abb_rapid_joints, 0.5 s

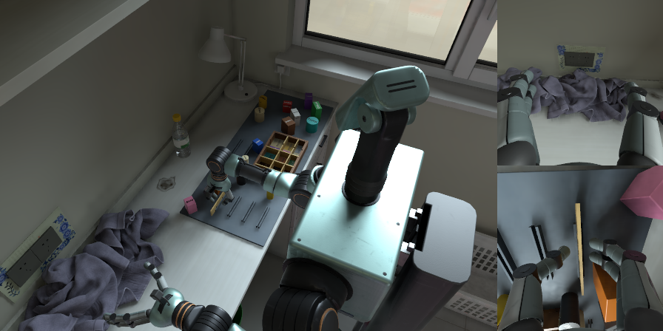R joints 19 3 74 4 -87 -2, 541 -264 36, 9 0 -100, 100 1 9, 27, tips 0 -23 145, 12 21 147, -12 21 147. L joints -29 6 138 -3 -30 98, 481 247 315, 98 0 -19, 0 -100 0, 126, tips 0 75 145, 12 -74 147, -12 -74 147. Torso joints 810. Base. Camera 42 474 1210, 30 -60 -74, -90 -44 -1
T_ROB_R: MoveAbsJ [18.9,3.5,73.6,3.5,-87.3,-1.6], vmax, fine, tool0;
T_ROB_R: g_MoveTo 27.4;
T_ROB_R: Set_thumb [0.0,-23.4,145.2];
T_ROB_R: Set_index [11.5,21.2,146.6];
T_ROB_R: Set_middle [-11.5,21.0,146.6];
T_ROB_L: MoveAbsJ [-28.8,5.6,138.0,-3.1,-30.2,98.1], vmax, fine, tool0;
T_ROB_L: g_MoveTo 126.1;
T_ROB_L: Set_thumb [0.0,75.2,145.4];
T_ROB_L: Set_index [11.5,-74.1,146.5];
T_ROB_L: Set_middle [-11.5,-74.1,146.5];
Set_torso [810.5];
Set_base [0.0,0.0,0.0];

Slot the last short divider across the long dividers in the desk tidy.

T_ROB_R: MoveAbsJ [18.8,3.5,73.7,3.5,-87.4,-1.6], vmax, fine, tool0;
T_ROB_R: g_MoveTo 11.6;
T_ROB_R: Set_thumb [0.0,-15.8,145.2];
T_ROB_R: Set_index [11.5,11.9,146.6];
T_ROB_R: Set_middle [-11.5,11.8,146.6];
